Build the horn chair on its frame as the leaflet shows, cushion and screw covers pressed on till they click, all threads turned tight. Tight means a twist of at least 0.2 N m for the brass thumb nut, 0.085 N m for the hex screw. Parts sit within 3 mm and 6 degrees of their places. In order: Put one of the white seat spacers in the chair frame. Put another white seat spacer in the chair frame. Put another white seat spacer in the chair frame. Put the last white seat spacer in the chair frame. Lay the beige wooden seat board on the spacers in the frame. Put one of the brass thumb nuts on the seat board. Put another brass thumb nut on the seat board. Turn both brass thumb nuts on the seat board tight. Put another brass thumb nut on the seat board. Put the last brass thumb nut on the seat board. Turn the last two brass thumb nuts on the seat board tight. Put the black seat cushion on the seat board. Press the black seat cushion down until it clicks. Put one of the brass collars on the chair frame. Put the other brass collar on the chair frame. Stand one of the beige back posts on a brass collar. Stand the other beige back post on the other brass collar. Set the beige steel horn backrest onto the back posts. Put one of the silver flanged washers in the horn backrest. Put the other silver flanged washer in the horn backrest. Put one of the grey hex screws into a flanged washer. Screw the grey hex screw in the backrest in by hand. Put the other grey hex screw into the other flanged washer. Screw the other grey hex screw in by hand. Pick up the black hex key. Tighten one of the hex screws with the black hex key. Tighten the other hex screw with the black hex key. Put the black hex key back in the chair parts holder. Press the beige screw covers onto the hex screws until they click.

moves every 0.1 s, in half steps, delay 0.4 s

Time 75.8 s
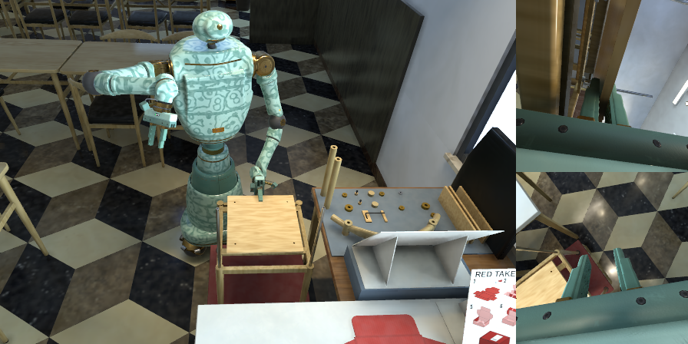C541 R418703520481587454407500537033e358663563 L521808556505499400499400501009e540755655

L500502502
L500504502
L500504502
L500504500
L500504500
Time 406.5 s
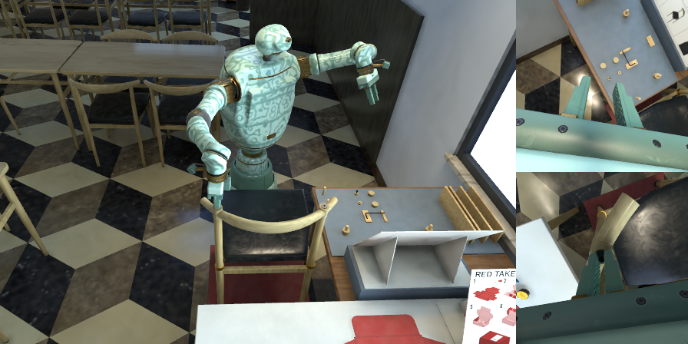C541 R479727471500600501525499597008e456685538 L639692599540587470440499420032e642669679

R502498500500612500500
R502498500498602500500e500484500
R502498500498564500500
hold
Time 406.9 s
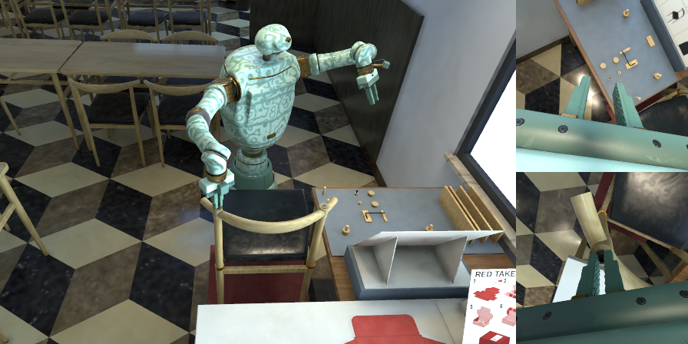C541 R479728471500600501588500547008e456684538 L639692599540587470440499420032e642669679

hold
hold
R502498500500546498500
R502498500500592498500
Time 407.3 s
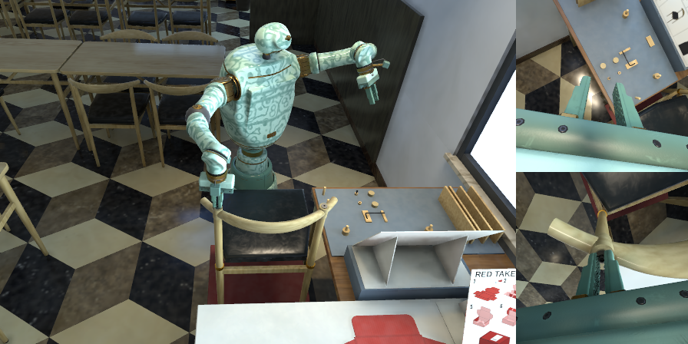C541 R479728471500600500599500488008e456682539 L639692599540587470440499420032e642668680

R502498500500608498500
R502498500498610500500
R502498500498612500500
R502498500498612498500
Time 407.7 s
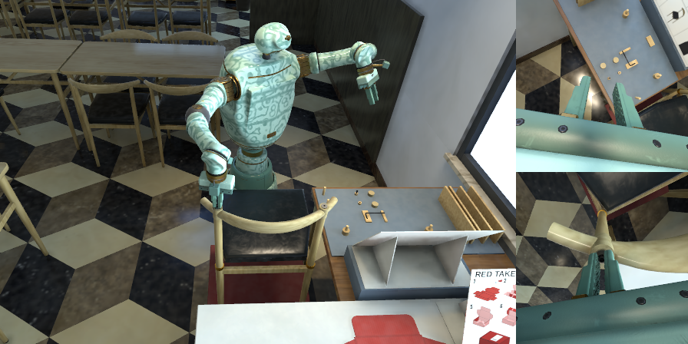C541 R479728471500600501594500465008e456681539 L639692599540587470440499420032e642668680

R502496500500610498500
R502496500500596498500e504486501 Le500500500
R502496500498518500500
R502498500498436500511
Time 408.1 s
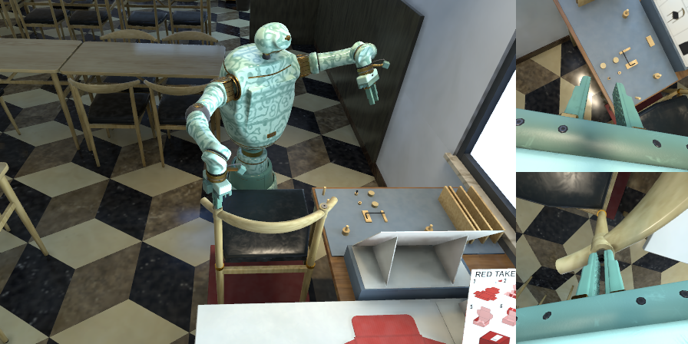C541 R479728471500600500537500407008e456680539 L639692599540587470440499420032e642668680

R502498500500396500500
R502498500500386500500
R500498500500388500500
R498500502500388500500
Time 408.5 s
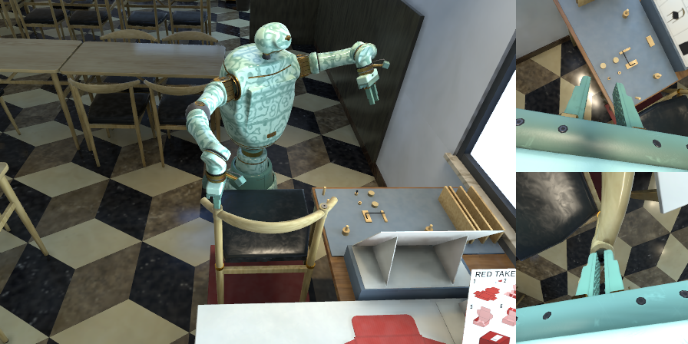C541 R479728471500600500501500400008e456679539 L639692599540587470440499420032e642668680

R498500502500388502500
R498500502500390502500
R500498502500390500500e500502498
R500498500500388500500
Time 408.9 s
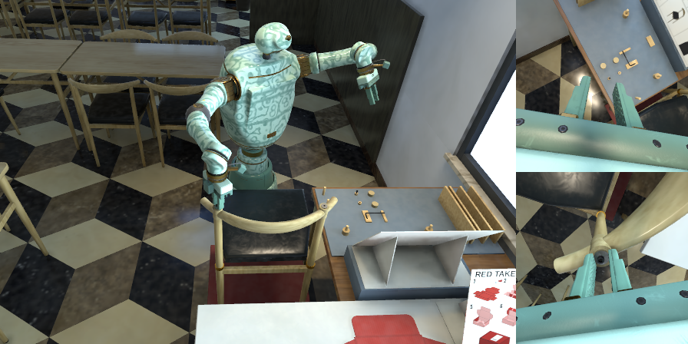C541 R480727471501600500575500434019e456681539 L639692599540587470440499420032e642668680

R500498500500390500500
R500500502500390500500
R498500502500390502500
R498500502500388502500
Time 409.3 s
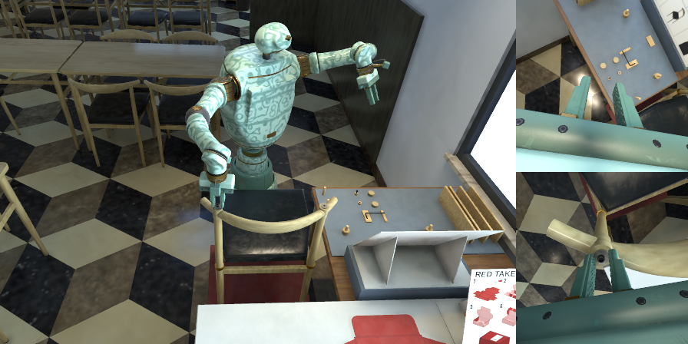C541 R479727471500600500599500512019e456683539 L639692599540587470440499420032e642669680

R500500500500388500500
R500498500500390500500
R500500502500390500500e500502500
R500500502500390500500
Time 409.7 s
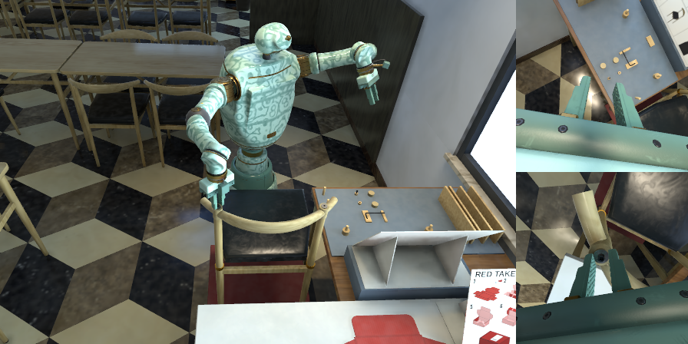C541 R479727471500600500558500582019e456685538 L639692599540587470440499420032e642668680

R500498502498390500500
R500498500498388500500
R500498500500388500500
R500500502500390502500
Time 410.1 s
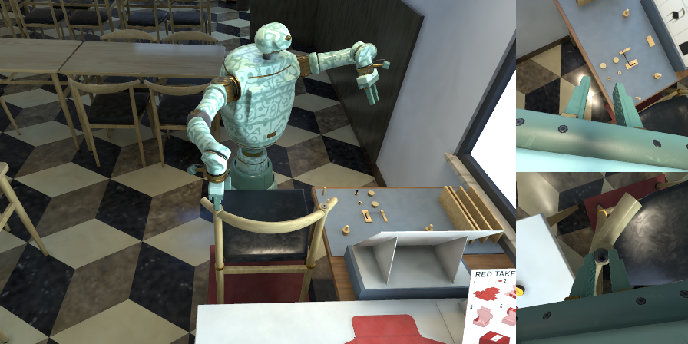C541 R479728471500600501478499598019e457686538 L639692599540587470440499420032e642668680

R500500502498390500500
R498500500500390500500
R498498500500390500500
R502498500500388500500e502502502
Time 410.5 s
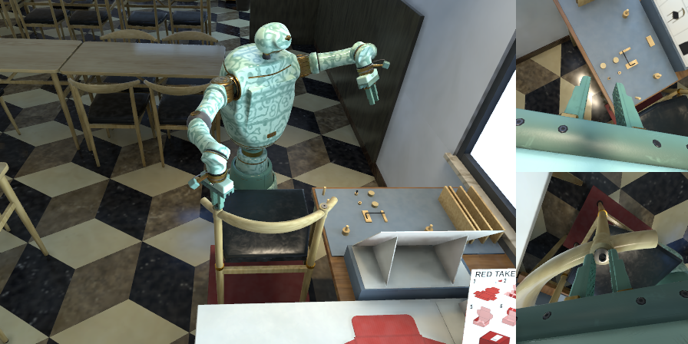C541 R479727471500600501413500549019e457688538 L639692599540587470440499420032e642668680

R500500502500388500500
R500498502500404500500
R500500502500482500500
R500500500500566500481
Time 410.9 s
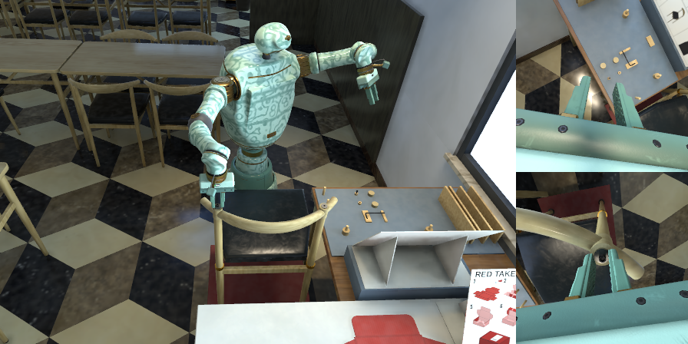C541 R479727471500600501405500468019e458690538 L639692599540587470440499420032e642668680

R498498500500604500500
R500498500500612500500
R502498502498612500500
R502498502498612500500
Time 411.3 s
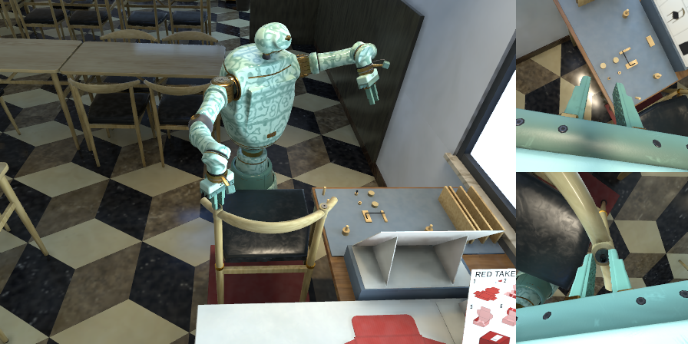C541 R479728471500600501423501436019e458690538 L639692599540587470440499420032e642668680

R502498502500610500500e496486501
R502498502500610498500
R502498502500610498500
R502496500500604500500
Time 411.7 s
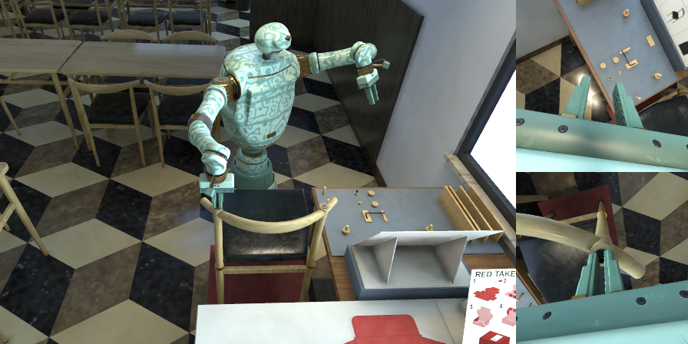C541 R479728471500600500401500514009e457689538 L639692599540587470440499420032e642668680

R502496500500566500500
R502496500500524498500
hold
hold
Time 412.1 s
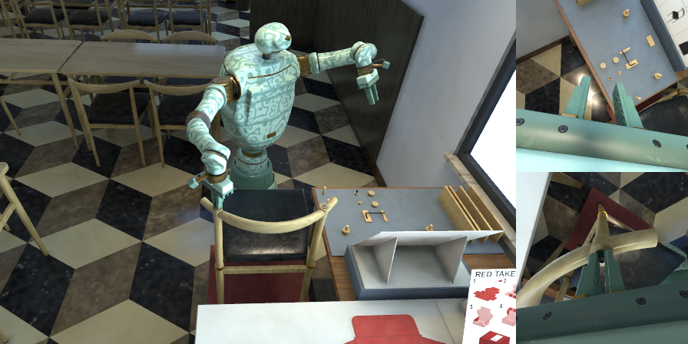C541 R479728471500600500444500583009e456687538 L639692599540587470440499420032e642668680

R502496500500544500500
R504496501500590500500
R504496501500610500500
R502496500498610500500
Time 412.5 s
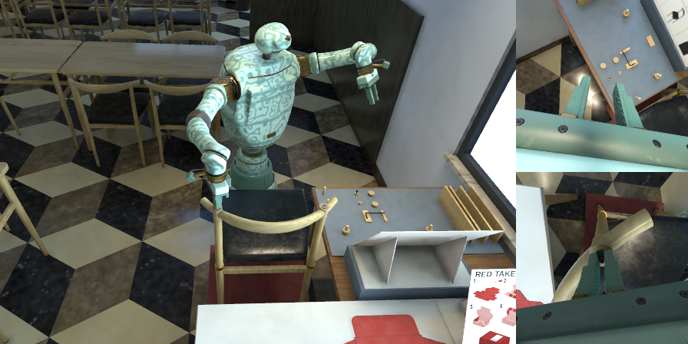C541 R479728471500600501461500592009e456687538 L639692599540587470440499420032e642668680

R502496500498612500500e496486501
R502496500498610498500
R502496500500610498500
R502496500500610498500
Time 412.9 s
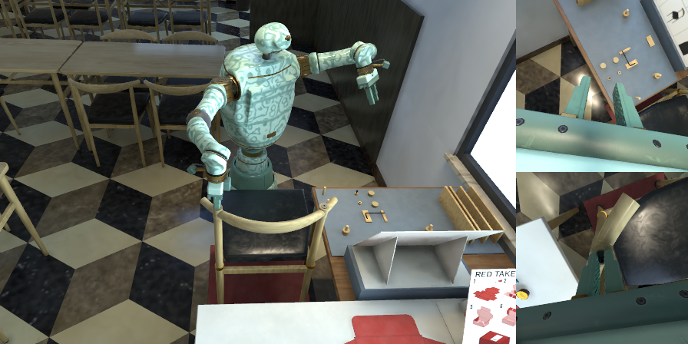C541 R479728471500600501525499597009e456686538 L639692599540587470440499420032e642668680

R502496500500612500500
R502496498498612500500
R502496498498610500500
R502496498498610498500e498484502
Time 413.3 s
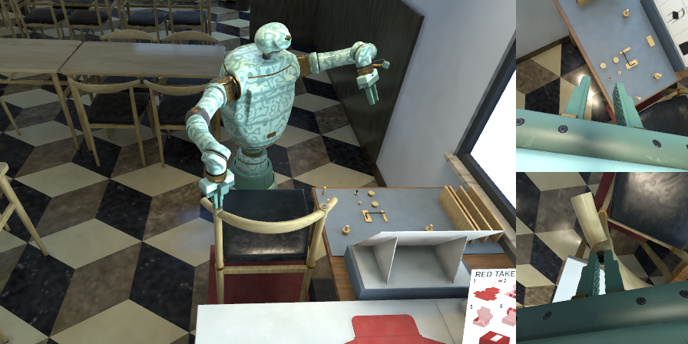C541 R479728471500600501588500547009e456684538 L639692599540587470440499420032e642668680

R502496498498612498500
R502496500498612500500
R502496500500610500500
R502496500500610498500
